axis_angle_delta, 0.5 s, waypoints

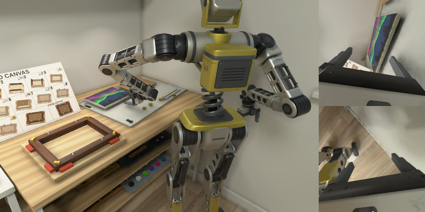R 113 -307 -16, -1 -20 -98, 11 -97 20, 110. L 401 371 85, 70 67 -24, -18 -17 -97, 109. Base. Camera -822 446 637, 86 -21 -46, -22 -98 4

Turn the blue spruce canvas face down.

left position: 3.4 3.9 -1.3; rotation: -0.93 0.09 0.36 0.1
base: 0.0 0.0 0.0
